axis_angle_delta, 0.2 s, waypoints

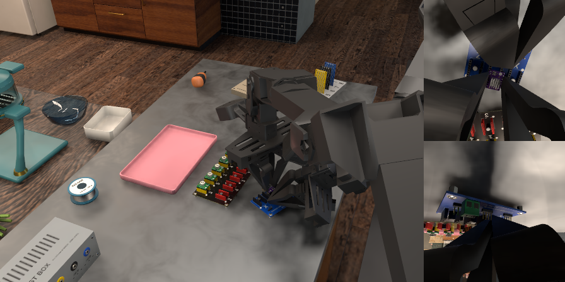R 345 52 21, 78 10 -62, -30 93 -22, 0. L 361 32 38, -6 3 -100, 44 90 0, 14. Camera 183 592 550, 37 -73 -58, -90 -43 -5

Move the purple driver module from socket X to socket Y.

right position: 0.0 0.0 0.0; rotation: 0.16 0.06 -0.99 0.1
left position: 0.1 -0.1 -0.2; rotation: -0.81 -0.59 0.03 0.3; gripper: 0.4
